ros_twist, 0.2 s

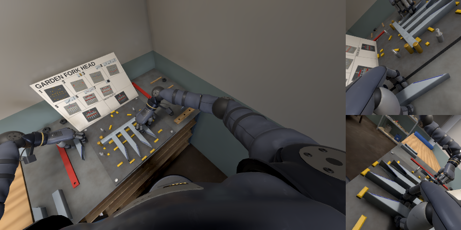R 455 58 885, -8 14 -99, -48 86 16, 20, tips 15 29 124, 24 63 125, 6 64 125, -10 43 56, -22 42 51. L 462 427 871, 0 0 -100, -47 88 0, 36, tips 15 -21 124, 23 -72 125, 6 -73 125, -10 -40 66, -22 -39 60. Base. Head -14 56. Camera 119 -18 1477, 54 -14 -83, -25 -97 0

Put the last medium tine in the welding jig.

right_twist: {linear: {x: 0.004, y: 0.003, z: -0.012}, angular: {x: 0.00, y: 0.00, z: 0.00}}
right_gripper: {position: 0.005}
right_thumb: {thumb_x: 0.000, thumb_y: 0.000, thumb_z: 0.000}
right_index: {index_x: 0.000, index_y: 0.000, index_z: 0.000}
right_middle: {middle_x: 0.000, middle_y: 0.000, middle_z: 0.000}
right_ring: {ring_x: 0.000, ring_y: 0.000, ring_z: 0.000}
right_little: {little_x: 0.000, little_y: 0.000, little_z: 0.000}
left_twist: {linear: {x: 0.001, y: -0.001, z: -0.002}, angular: {x: 0.00, y: 0.00, z: 0.00}}
left_gripper: {position: 0.036}
left_thumb: {thumb_x: 0.000, thumb_y: 0.000, thumb_z: 0.000}
left_index: {index_x: 0.000, index_y: 0.000, index_z: 0.000}
left_middle: {middle_x: 0.000, middle_y: 0.000, middle_z: 0.000}
left_ring: {ring_x: 0.000, ring_y: 0.000, ring_z: 0.000}
left_little: {little_x: 0.000, little_y: 0.000, little_z: 0.000}
cmd_vel: {linear: {x: 0.000, y: 0.000}, angular: {z: 0.00}}
head: {pan: 0.00, tilt: 0.00}
